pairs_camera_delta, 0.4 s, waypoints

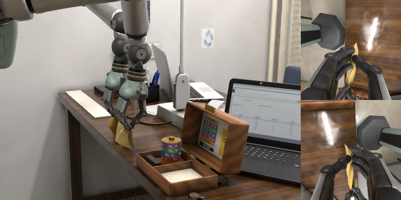R -67 77 1491, -14 97 20, -91 -5 -41, 1, tips 0 -8 144, 23 9 145, 0 10 147, -23 7 146. L -126 43 1629, -13 98 17, 91 5 40, 0, tips 0 11 145, 23 0 145, 0 -5 148, -23 3 145. Base. Camera 529, 0 -97 -24

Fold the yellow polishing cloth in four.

R: position x=+4 y=+18 z=+15 rotation rx=-2.0 ry=-2.0 rz=+9.0 grip=-1 thumb thumb_x=+0 thumb_y=+2 thumb_z=-1 index index_x=+0 index_y=+0 index_z=+0 middle middle_x=+0 middle_y=-3 middle_z=-1 ring ring_x=+0 ring_y=+1 ring_z=+0 | L: position x=+5 y=+17 z=+15 rotation rx=-4.8 ry=-2.4 rz=+7.8 thumb thumb_x=+0 thumb_y=-8 thumb_z=-4 index index_x=+0 index_y=+0 index_z=+0 middle middle_x=+0 middle_y=+8 middle_z=-3 ring ring_x=+0 ring_y=-1 ring_z=+0 | base forward=+0 left=-1 turn_left=+0.1
